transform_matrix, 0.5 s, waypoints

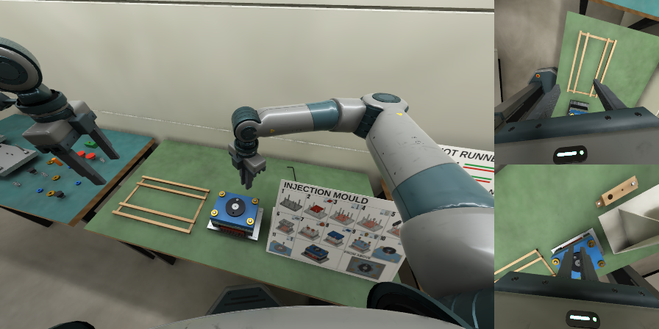R 491 -39 1047, 0 0 -100, -83 -55 0, 16. L 477 358 1198, 0 0 -100, 100 4 0, 84. Base. Camera 134 -5 1548, 67 -7 -74, -10 -100 0
right matrix: 0.554 -0.833 0.004 0.491 -0.833 -0.554 0.000 -0.039 0.002 -0.003 -1.000 1.047; gripper: 0.016
left matrix: -0.037 0.999 0.001 0.477 0.999 0.037 -0.004 0.358 -0.004 0.001 -1.000 1.198; gripper: 0.084
base: 0.000 0.000 0.000

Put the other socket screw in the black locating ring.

right matrix: 0.757 -0.653 0.003 0.504 -0.653 -0.757 0.005 -0.148 -0.001 -0.005 -1.000 1.115; gripper: 0.021
left matrix: -0.037 0.999 0.001 0.477 0.999 0.037 -0.001 0.358 -0.001 0.001 -1.000 1.198
